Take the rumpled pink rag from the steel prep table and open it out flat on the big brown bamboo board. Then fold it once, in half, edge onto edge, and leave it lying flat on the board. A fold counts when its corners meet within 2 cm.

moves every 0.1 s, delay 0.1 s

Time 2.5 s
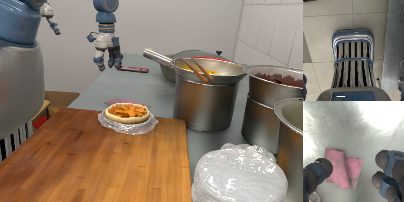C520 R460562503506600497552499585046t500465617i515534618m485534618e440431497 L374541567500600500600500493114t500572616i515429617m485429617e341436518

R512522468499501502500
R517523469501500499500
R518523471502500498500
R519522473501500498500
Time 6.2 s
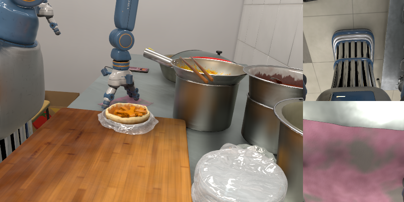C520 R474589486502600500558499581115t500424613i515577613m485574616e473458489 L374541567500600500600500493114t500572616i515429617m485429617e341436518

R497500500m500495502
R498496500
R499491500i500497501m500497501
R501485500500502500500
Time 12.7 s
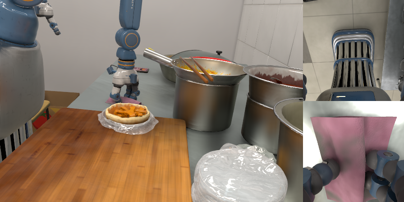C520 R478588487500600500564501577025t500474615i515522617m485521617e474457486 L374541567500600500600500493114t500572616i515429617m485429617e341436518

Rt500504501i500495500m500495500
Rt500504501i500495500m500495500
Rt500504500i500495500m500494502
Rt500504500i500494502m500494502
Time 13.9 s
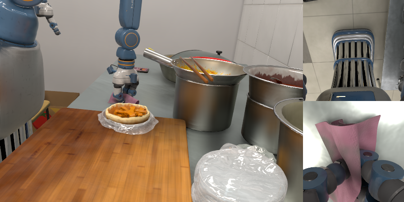C520 R478588487500600500564500577000t500487617i515506619m485506619e474457486 L374541566500600500600500493114t500572616i515429617m485429617e341436518

Rt500505497i500499499m500499499
Rt500507495i500496498m500496498
Rt500509494i500495497m500494497
Rt500508495i500495498
hold
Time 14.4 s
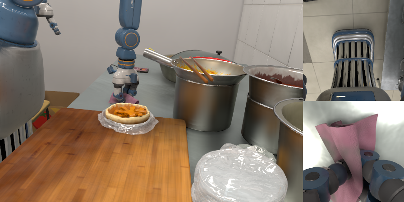C520 R478588488500600500564499577000t500489616i515506619m485506619e474457486 L374541567500600500600500493114t500572616i515429617m485429617e341436518

hold
hold
R499502499
R497496499t500510495i500495497m500494497
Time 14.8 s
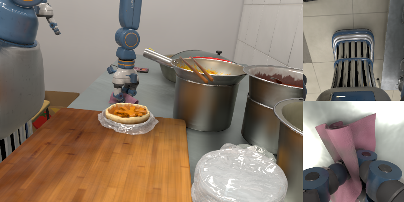C520 R478588488500600500564500577000t500489616i515506619m485506619e474457486 L374541567500600500600500493114t500572616i515429617m485429617e341436518

R496488498
R496481497
R495477496i499494497
R493472492
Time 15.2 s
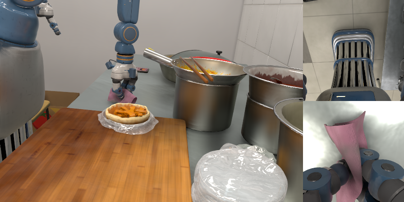C520 R477582487500600500564500577000t500490616i516507619m484506619e471452485 L374541567500600500600500493114t500572616i515429617m485429617e341436518

R490468488
R488465485
R488464485
R490471487
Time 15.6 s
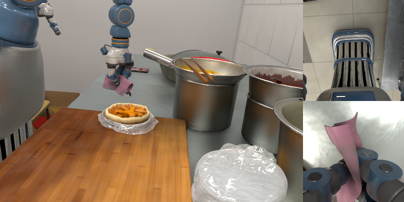C520 R472567481500600500564500577000t500490616i516507619m484506619e462439478 L374541567500600500600500493114t500572616i515429617m485429617e341436518

R493481491499500501500
R498490495
R500497499500500501500
hold
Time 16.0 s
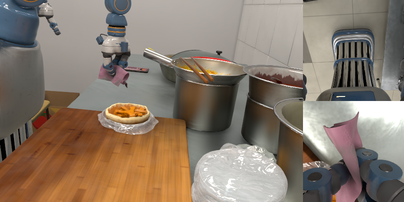C520 R470560478499600500564501577000t500490616i516507619m484506619e454430472 L374541567500600500600500493114t500572616i515429617m485429617e341436518

hold
hold
R501499491
R502498480500500501500
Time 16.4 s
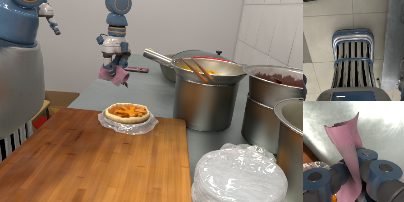C520 R470560478499600500564501577000t500490616i516507619m484506619e454430472 L374541567500600500600500493114t500572616i515429617m485429617e341436518

R503497468
R504496458500500501500
R504496451500500500500
R505496447500500499500e498498477
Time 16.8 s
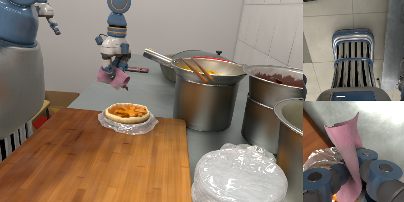C520 R472559462497600500564502577000t500490616i516507619m484506619e454429463 L374541567500600500600500493114t500572616i515429617m485429617e341436518

R505498445e500501479
R505500445500500499500e502503477
R504501444
R504501444
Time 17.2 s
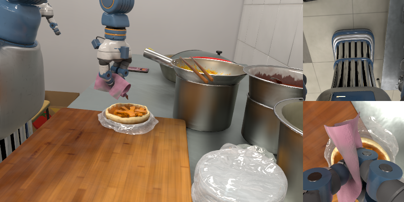C520 R474558438499600500564500577000t500490616i516507619m484506619e454430452 L374541567500600500600500493114t500572616i515429617m485429617e341436518

R504501445e507509481
R504501446499500499500e510511485
R505501446e512514486
R504502447e514517485
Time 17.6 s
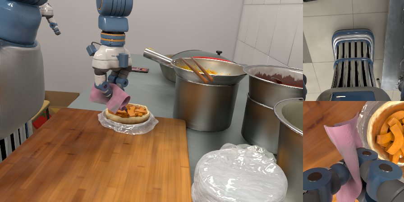C520 R476558414500600500564500577000t500490616i516507619m484506619e457434443 L374541567500600500600500493114t500572616i515429617m485429617e341436518

R504505452e515519486
R504508459e515521486
R503511466e513521484
R502514470e512522484
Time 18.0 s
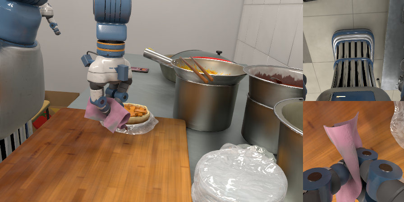C520 R478561394500600500564500577000t500490616i516507619m484506619e464442436 L374541566500600500600500493114t500572616i515429617m485429617e341436518

R502517472e513524485
R502518476e510523485
R502517485e506518487
R501516492e504514490
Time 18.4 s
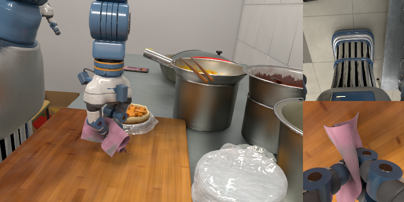C520 R479569382500600500564500577000t500490616i516507619m484506619e469452429 L374541566500600500600500493114t500572616i515429617m485429617e341436518

R500515497e504512492
R500516500e504511494
R500517500e504512494
R500516500
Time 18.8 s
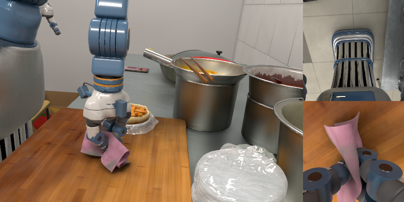C520 R479576381500600500564500577000t500490616i516507619m484506619e471458426 L374541567500600500600500493114t500572616i515429617m485429617e341436518

R500514500
R499513500
R499508500
hold
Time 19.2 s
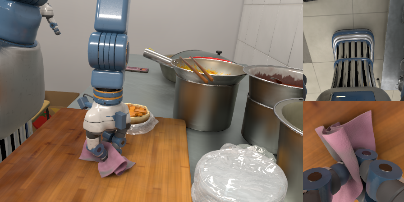C520 R479582381500600500564500577000t500490616i517506619m484506619e472463423 L374541567500600500600500493114t500572616i515429617m485429617e341436518

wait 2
Rt500504498i499499499m501498499
Rt500480506i499522506m501521506
R500504500t500454506i499549505m501549505
R500504501501499500500t500445502i499564498m501563498
Rt500443493i499560492m501559492
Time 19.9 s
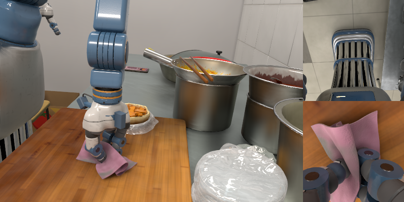C520 R479581380500600499564501577012t500481620i516515622m484516623e472462423 L374541567500600500600500493114t500572616i515429617m485429617e341436518

Rt500451483i499546485m500545485
Rt500466481i499532484m500532484
Rt500485490i499523484m500511494
Rt500503502i500515487m500498501
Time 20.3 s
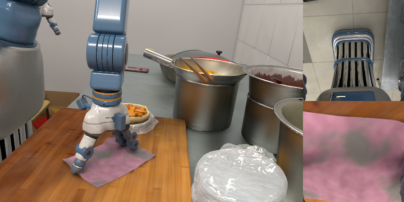C520 R479583381500600501563499577115t500422612i515571618m485574615e472463422 L374541566500600500600500493114t500572616i515429617m485429617e341436518

Rt500511507i500501498m500492504
Rt500510507i500493504m500493504
Rt500507504i500491505
Ri500494503
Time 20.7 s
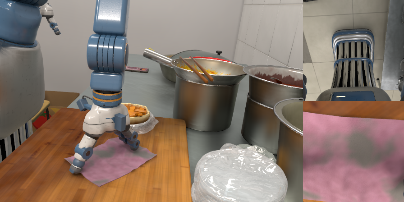C520 R479583381500600500563500577115t500425613i515578614m485573616e472463422 L374541566500600500600500493114t500572616i515429617m485429617e341436518

hold
Ri500499500m500499501
hold
Ri501500499
Ri501500498
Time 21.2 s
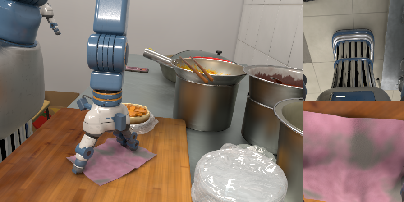C520 R479582381500600501563499577115t500428615i515571618m485571617e472463422 L374541567500600500600500493114t500572616i515429617m485429617e341436518

R500497500
R500489500i500498497
R499479501500500501500i500500499
R495471504502500504500i500501500
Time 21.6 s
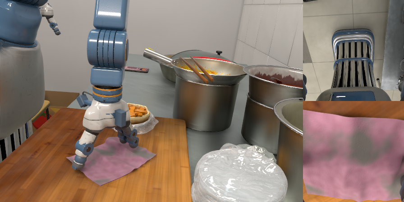C520 R479579381500600500564500577115t500428615i516568617m485571617e472462423 L374541566500600500600500493114t500572616i515429617m485429617e341436518

R491467507505500506500i500502501
R488464510508500509500
R487467510508500510500
R490475508506500507500
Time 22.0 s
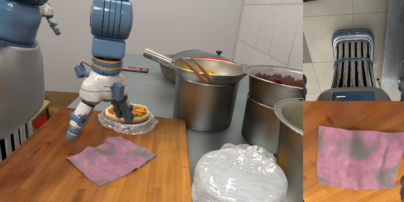C520 R475564385490599509563500577115t500428615i516571617m485571617e470453430 L374541567500600500600500493114t500572616i515429617m485429617e341436518

R494485505504500504500
hold
R500499500
hold
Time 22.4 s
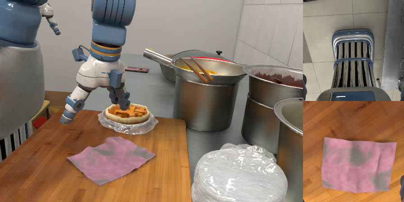C520 R472559387484598513563500577115t500428615i516571617m485571617e469450432 L374541567500600500600500493114t500572616i515429617m485429617e341436518

hold
R502508500498501499500t500504501i500495500m500495500
R504516501497501497500t500512501i500489500m500489500
R506521501496500495500i500488500m500489500
R506524501495501494500t500504501i500501500m500501500
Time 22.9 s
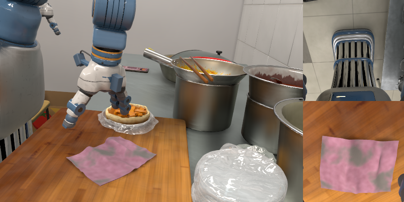C520 R473562387486598511564500577111t500432616i516566618m485566618e470452432 L374541567500600500600500493114t500572616i515429617m485429617e341436518

R506525501495501494500t500503500i500499500m500499500
R506524501495501494500t500502499i500497499m500497499
R505522501495501494500t500502499i500497499m500497499
R503518501496500495500t500502499i500497499m500497499
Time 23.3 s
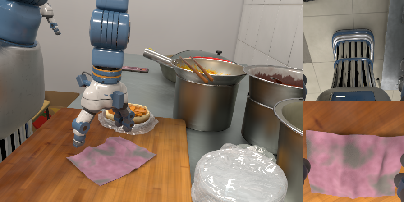C520 R476573387495600504565500576100t500439617i516561618m485561618e471456429 L374541567500600500600500493114t500572616i515429617m485429617e341436518

R501514501t500501500i500499500m500499500
R501512500499500499500t500505501i500496501m500496501
R501510500t500501500i500498500m500499500
R501509500t500504500i500496500m500497500
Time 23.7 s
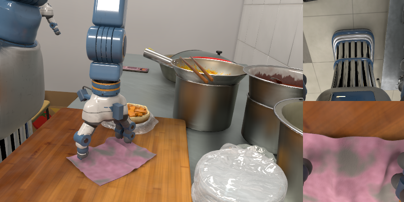C520 R477580388500600500565500576094t500441616i516558617m485558618e471459425 L374541567500600500600500493114t500572616i515429617m485429617e341436518

Rt500498499i500501499m500500499
R500502500i499501500
Rm500501500
hold
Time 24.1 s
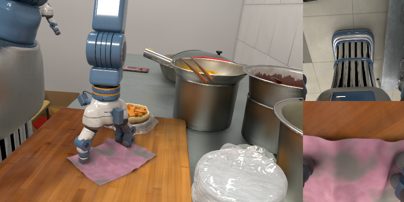C520 R477582388501600500565499576092t500442616i516557617m485557617e471460424 L374541567500600500600500493114t500572616i515429617m485429617e341436518

hold
Rt500495500i499507500m500506500
Rt500489500i499513500m500510500
Rt500488500i499516498m500516498
Ri499513497m499514497
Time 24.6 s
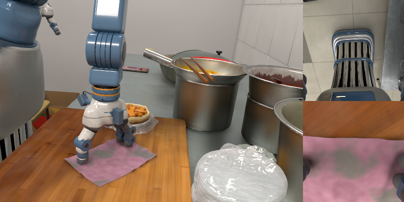C520 R477582387501600500565499576103t500437616i515563618m485562617e471460424 L374541567500600500600500493114t500572616i515429617m485429617e341436518

Rt500495499i500506499m500506500
Rt500497499i500499501m500499501
Ri501496502
hold
